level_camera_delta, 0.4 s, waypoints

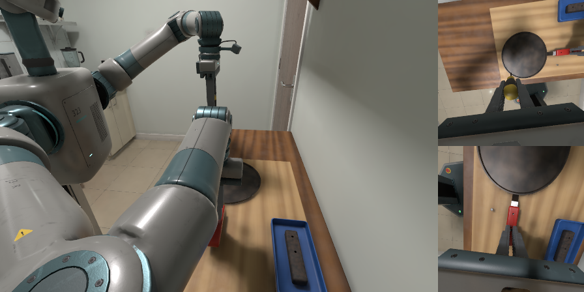R -17 423 388, 0 100 0, 99 0 -14, 8. L -30 240 704, 0 100 0, -12 0 -99, 29. Base. Camera 505, -1 49 87, 100 2 0

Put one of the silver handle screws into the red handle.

R500510500500500500492 L500500499500500500471 B500500500
